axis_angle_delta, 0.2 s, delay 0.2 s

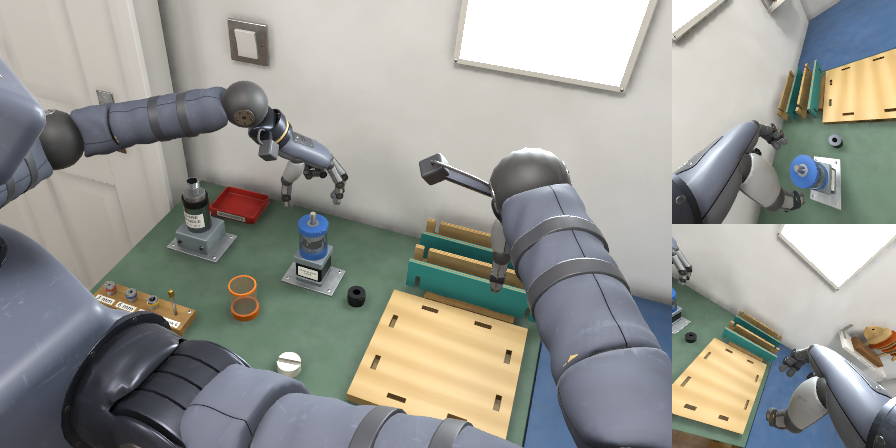R 474 -385 329, 0 0 -100, 100 -1 0, 56, tips 15 12 124, 24 83 125, 6 82 125, -10 40 66, -21 39 60. L 616 -11 199, 0 0 -100, -69 72 0, 72, tips 15 -3 124, 24 -90 125, 6 -90 125, -10 -40 66, -21 -39 60. Base. Camera -116 -455 849, 68 37 -64, 49 -87 2

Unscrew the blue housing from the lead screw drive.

right position: 0.0 0.0 0.0; gripper: 5.6; thumb: 0.0 0.0 0.0; index: 0.0 0.0 -0.1; middle: 0.0 0.0 0.0; ring: 0.0 0.0 0.0; little: 0.0 0.0 0.0
left position: 0.0 0.0 -0.8; rotation: 0.00 0.00 -1.00 11.9; gripper: 7.0; thumb: 0.0 -0.1 0.0; index: 0.0 0.0 0.0; middle: 0.0 0.0 0.0; ring: 0.0 0.0 0.0; little: 0.1 0.0 0.0
base: 0.0 0.0 0.0
